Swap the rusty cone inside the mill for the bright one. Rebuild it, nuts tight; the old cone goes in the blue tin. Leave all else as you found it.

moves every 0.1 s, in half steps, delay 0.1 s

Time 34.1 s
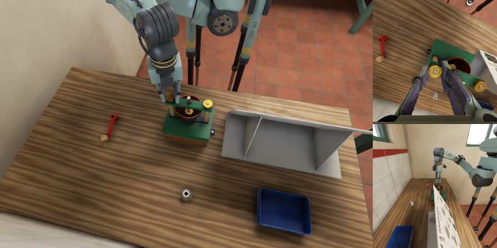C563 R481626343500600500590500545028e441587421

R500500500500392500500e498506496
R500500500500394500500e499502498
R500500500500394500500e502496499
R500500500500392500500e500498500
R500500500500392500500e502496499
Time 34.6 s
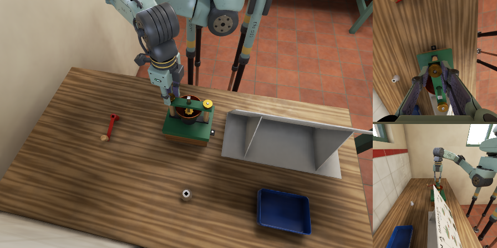C563 R481626343500600500520500598028e441587421

R500500500500390500500e500500500
R500500500500392500500e501496502
R500500500500394500500e501496502
R500500500500396500500e500500500
R500500500500392500500e497506499
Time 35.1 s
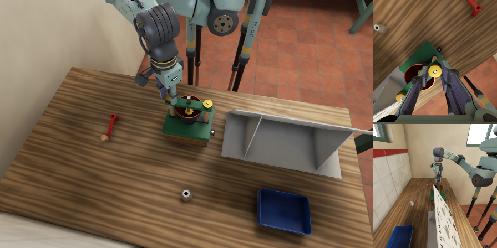C563 R481626343500600501427500568028e442586421

R500500500498394501500e497508499
R500500500500394500500e497508499
R500500500500392500500e497508499
R500500500500416500500e497510497
R499500498500458500500
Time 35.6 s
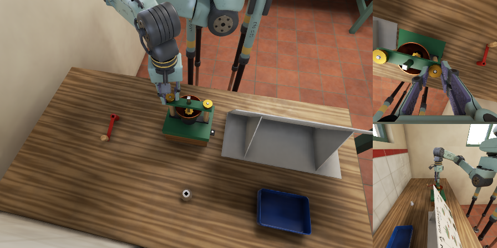C563 R481626343500600500402500480028e441589420

hold
hold
R499500498500502500510
R500500500500502500509
hold
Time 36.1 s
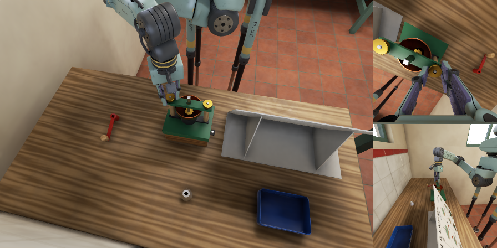C563 R481626343500600500403500476035e441589420

R500500500
R500500500500508500500
R500500500500544500500e506478510
R500500500500584500500e513458521
R500500500500602500500
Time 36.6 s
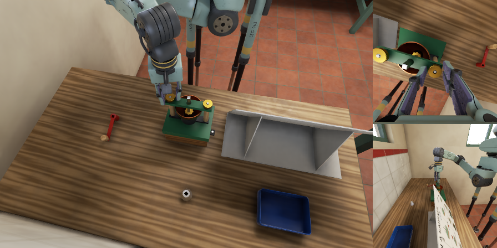C563 R481626343500600500402499519037e442585422

R500500500500608500500e519450520
R500500500498608501500e511472515
R500500500498606501500e505490507
R500500500499606498500e501500502
R500500500500606500500e497504499
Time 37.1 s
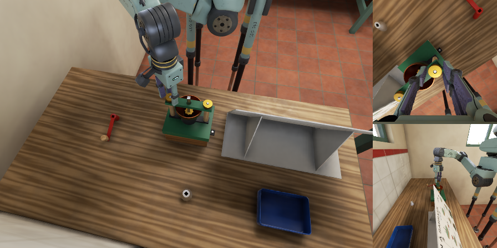C563 R481626343500600500455500590037e445578425

R500500500500608500500e497504499
R500500500500604500500e499502498
R500500500500606500500e497504499
R500500500500606500500e501498502
R500500500500608500500e500502500
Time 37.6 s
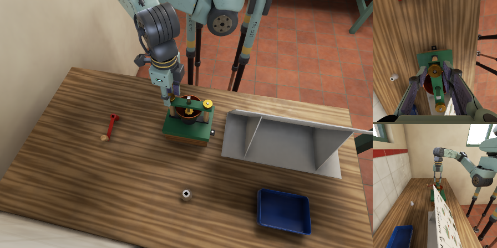C563 R481626343500600500553500585037e445578424

R500500500500606500500e501498502
R500500500500606500500e501498502
R500500500500606500500e499502498
R500500500499606498500e503496501
R500500500499606498500e501500502
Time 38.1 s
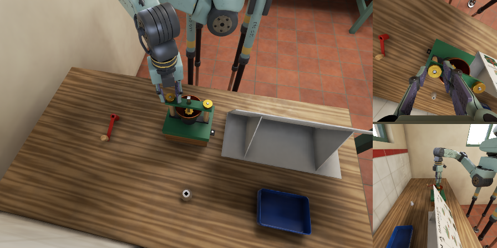C563 R481626343500600500600500500037e445578425

R500500500500608500500e497508497
R499500498500608500500e499502498
R500500500500604500500e499502498
R501500502500606500500e501498502
R500500500500608500500e501498502
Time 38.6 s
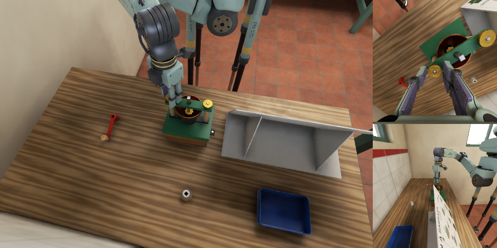C563 R481626343500600500553500415037e445579425

R500500500500608500500e500500500
R500500500499606498500e502496504
R500500500499606498500e500500500
R500500500500606500500e502498499
R500500500500598500500e500500500
